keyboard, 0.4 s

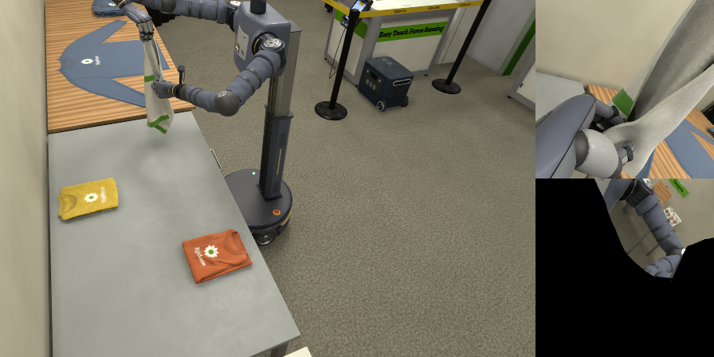R -466 674 1522, 8 100 -3, 93 -9 -36, 0, tips 18 47 121, 23 58 125, 4 56 125, -12 52 122, -28 54 109. L -427 888 1530, -25 31 92, 96 0 26, 1, tips 16 -44 120, 21 -60 123, 4 -60 123, -12 -61 122, -28 -63 110. Base. Camera 2026, 6 69 72, 100 -8 0

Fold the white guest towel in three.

L> a1 r1 w1 x1 thumb 1 -7 -3 index 0 5 -2 middle 0 5 -1 ring 0 4 0 little 0 3 0
